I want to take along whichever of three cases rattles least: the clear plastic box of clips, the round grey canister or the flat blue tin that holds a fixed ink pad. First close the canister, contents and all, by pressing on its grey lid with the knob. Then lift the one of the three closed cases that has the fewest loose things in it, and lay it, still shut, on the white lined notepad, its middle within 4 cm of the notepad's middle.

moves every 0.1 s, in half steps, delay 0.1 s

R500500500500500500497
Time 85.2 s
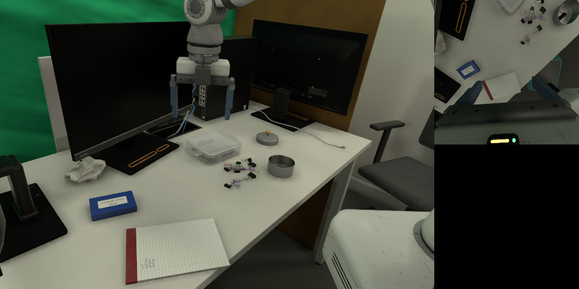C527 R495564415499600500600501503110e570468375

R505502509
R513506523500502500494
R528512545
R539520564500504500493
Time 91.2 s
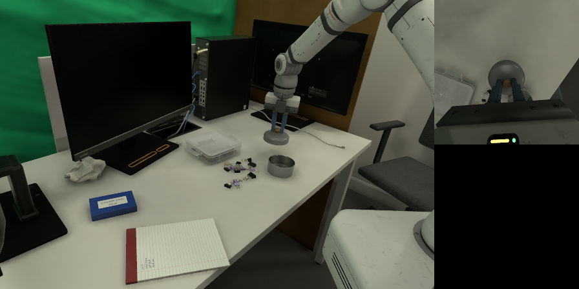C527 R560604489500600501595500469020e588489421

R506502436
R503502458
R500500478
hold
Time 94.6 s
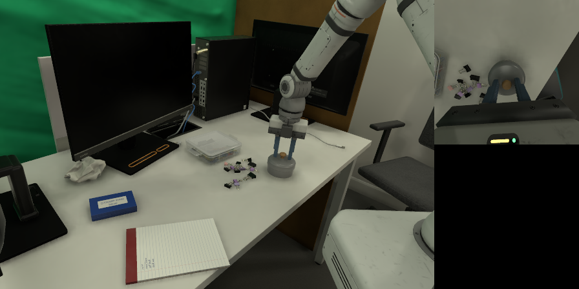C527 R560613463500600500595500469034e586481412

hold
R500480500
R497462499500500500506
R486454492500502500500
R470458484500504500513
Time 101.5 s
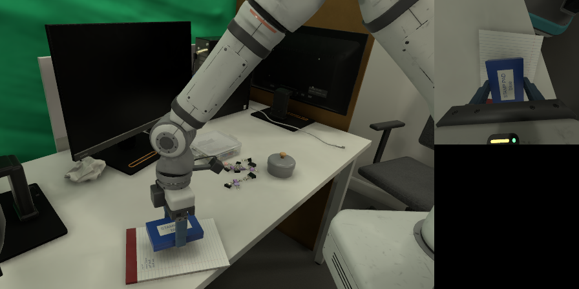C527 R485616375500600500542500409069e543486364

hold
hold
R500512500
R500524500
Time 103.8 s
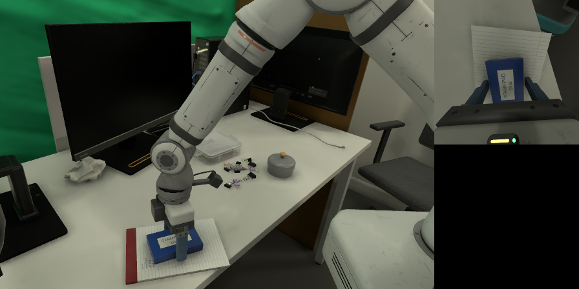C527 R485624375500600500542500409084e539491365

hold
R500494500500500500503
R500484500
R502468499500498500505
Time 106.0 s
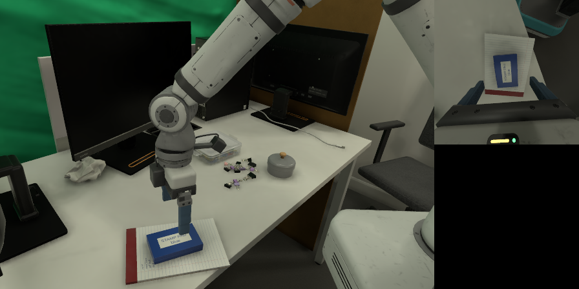C527 R485603375500600500543500410101e550479362

done
